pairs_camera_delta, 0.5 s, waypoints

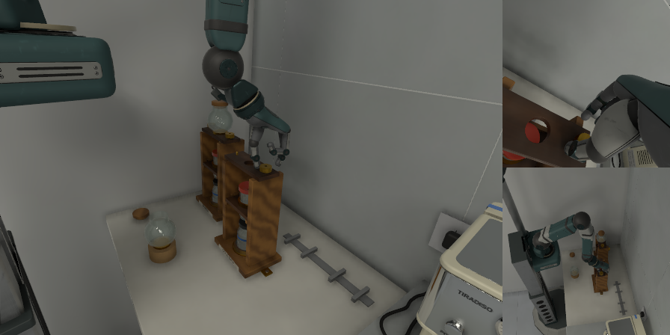R 42 -13 634, -4 91 41, 94 -11 33, 24, tips 15 18 125, 15 70 125, 7 43 74. Base. Camera 540, 4 -91 -41

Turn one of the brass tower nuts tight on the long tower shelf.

position x=-23 y=+8 z=-19 rotation rx=+0.0 ry=-0.1 rz=+0.0 grip=-6 thumb thumb_x=+1 thumb_y=+6 thumb_z=+0 index index_x=+0 index_y=+0 index_z=+0 middle middle_x=+0 middle_y=+0 middle_z=-1 | base forward=+0 left=+0 turn_left=+0.0
